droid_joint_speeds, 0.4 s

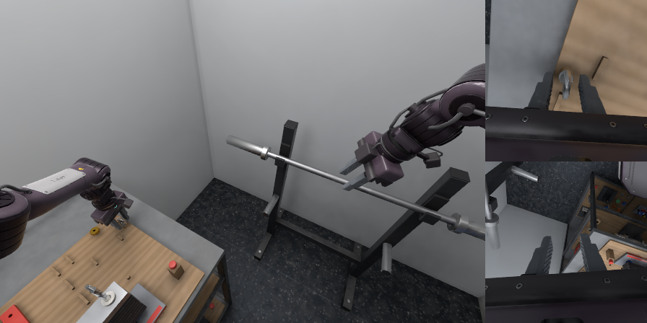R joints 120 77 -109 113 -75 18 48, 468 -296 357, 21 32 -92, -97 19 -16, 37. L joints 76 33 -121 37 -55 21 -6, 578 418 45, 0 0 -100, -94 34 0, 34. Torso joints 836. Base. Camera 138 -6 760, 71 -5 -70, -7 -100 0

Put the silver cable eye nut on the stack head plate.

[0.00, 0.00, 0.00, 0.00, 0.00, 0.00, 0.00, 0.67, 0.00, 0.00, 0.00, 0.00, 0.00, 0.00, 0.00, 1.00, 0.000, 0.000, 0.000, 0.000]
